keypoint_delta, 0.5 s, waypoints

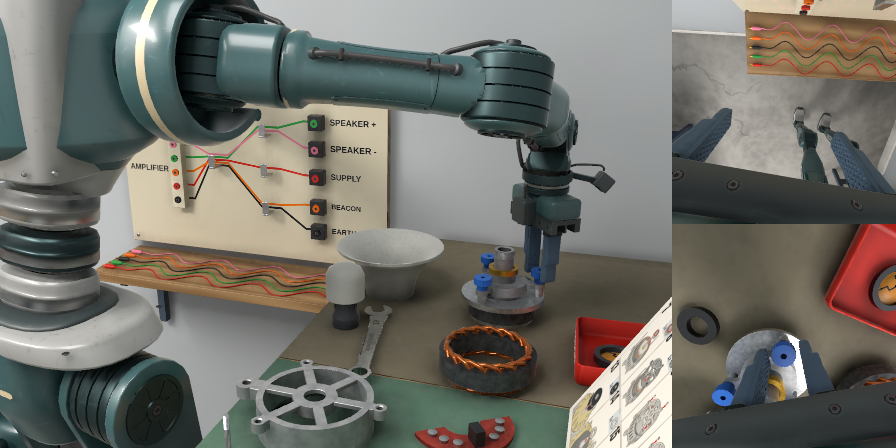R 299 397 982, 0 100 0, 29 0 -96, 33. L -448 230 1414, 0 100 0, 86 0 -51, 110. Base. Camera 481, 0 31 95, 100 2 0

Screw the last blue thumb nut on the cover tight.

R500499500463501453538501548 L500500500 B500500500
